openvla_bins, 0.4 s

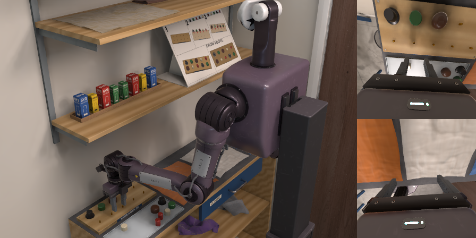R 189 157 1995, 1 89 45, 65 -35 68, 110. L -237 344 1693, 1 89 45, 64 -35 68, 39. Base. Camera 1966, -1 -89 -45

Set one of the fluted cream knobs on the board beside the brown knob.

128 128 128 128 128 128 255 146 158 97 128 128 128 91 128 128 128
